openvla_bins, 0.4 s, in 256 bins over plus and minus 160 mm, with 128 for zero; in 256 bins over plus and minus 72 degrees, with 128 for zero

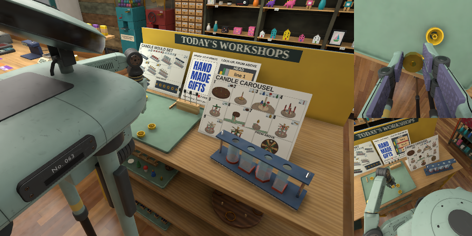R -182 -50 1005, 1 83 56, 98 9 -15, 28. Base. Camera 652, -2 -83 -56

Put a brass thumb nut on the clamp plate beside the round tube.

197 125 98 128 126 126 38 128 128 128
